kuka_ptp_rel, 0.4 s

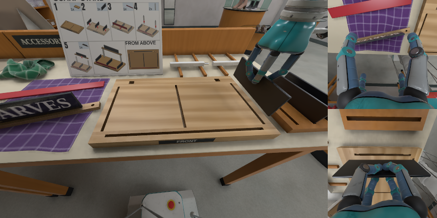R joints 76 69 -88 117 -95 71 110, 398 -286 106, 0 -2 -100, -69 72 -1, 5, tips 0 -9 121, 9 0 123, 0 9 123, -9 0 123. L joints 80 84 -70 117 -78 88 6, 398 339 252, 0 0 -100, 71 -71 0, 126, tips 0 73 123, 73 0 123, 0 -73 123, -73 0 123. Torso joints 475. Base. Head -5 47. Camera 156 -7 267, 68 -6 -73, -9 -100 0

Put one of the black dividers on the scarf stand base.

R: PTP_REL {A1 -0.57, A2 -0.79, A3 -0.23, A4 -0.48, A5 -0.76, A6 -0.39, A7 0.36}
R: GRIP(0.0)
R: SET_thumb({thumb_x 0.0, thumb_y -0.9, thumb_z 0.9})
R: SET_index({index_x 0.0, index_y 1.0, index_z -0.1})
L: PTP_REL {A1 -0.03, A2 0.02, A3 -0.01, A4 -0.04, A5 0.00, A6 -0.02, A7 -0.07}
